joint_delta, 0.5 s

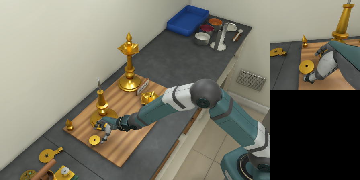R joints 49 44 100 -16 55, 539 -489 71, 65 1 -76, 1 -100 0, 50, tips 15 2 124, 15 91 126, 6 43 74. Torso joints 638. Base. Camera 685 193 1045, -32 -63 -71, -89 45 0

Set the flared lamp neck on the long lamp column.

R488543465493501488t501510500i500494500m500500499 B500500500
